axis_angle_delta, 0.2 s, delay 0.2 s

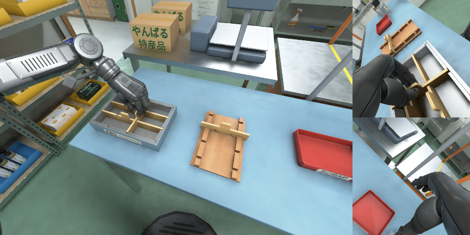R 399 -436 303, 0 0 -100, 100 0 0, 96, tips 15 -12 123, 21 106 124, 4 106 125, -13 107 122, -28 104 102. L 470 202 70, -1 -6 -100, 26 96 -6, 2, tips 16 -39 124, 21 -56 126, 5 -56 126, -13 -50 122, -27 -52 110. Base. Camera 162 11 448, 61 11 -78, 14 -99 -3

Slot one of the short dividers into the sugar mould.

right position: 0.0 0.0 0.0; thumb: 0.0 0.0 0.0
left position: -0.1 0.0 -0.7; gripper: 0.1; thumb: 0.1 -0.8 -0.2; index: 0.0 0.5 -0.2; middle: 0.0 0.3 -0.1; ring: 0.0 0.0 0.0; little: 0.0 0.0 0.0
base: 0.0 0.0 0.0
